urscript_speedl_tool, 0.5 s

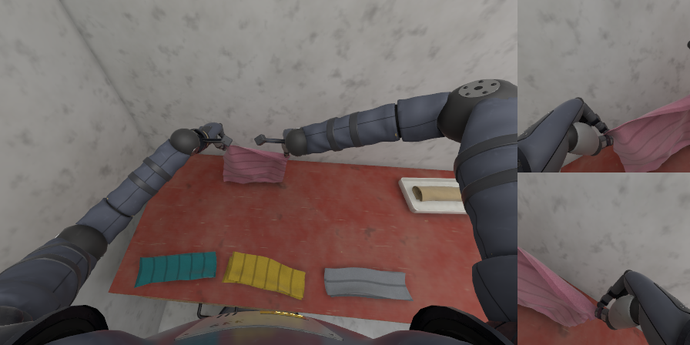R 99 565 495, 1 99 11, 9 -11 99, 0, tips 15 38 125, 17 51 126, 6 45 63, -10 43 56, -22 42 51. L -125 546 512, 20 96 22, -9 24 -97, 0, tips 15 -38 126, 17 -52 126, 7 -45 63, -10 -43 56, -22 -41 51. Base. Head 0 54. Camera 1595, 0 81 58, 100 0 0

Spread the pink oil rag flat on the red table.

speedl(in_tool([-0.002, -0.067, 0.065, 0.08, -0.01, 0.00]), a=5) # right
rq_move(254) # right
set_thumb([0.000, 0.000, 0.000]) # right
set_index([0.000, 0.000, 0.000]) # right
set_middle([0.000, 0.000, 0.000]) # right
set_ring([0.000, 0.000, 0.000]) # right
set_little([0.000, 0.000, 0.000]) # right
speedl(in_tool([-0.011, 0.080, 0.055, 0.10, -0.07, 0.03]), a=5) # left
rq_move(255) # left
set_thumb([0.000, 0.000, 0.000]) # left
set_index([0.000, 0.000, 0.000]) # left
set_middle([0.000, 0.000, 0.000]) # left
set_ring([0.000, 0.000, 0.000]) # left
set_little([0.000, 0.000, 0.000]) # left
set_base([0.000, 0.000, 0.000])
set_head([0.00, 0.00])
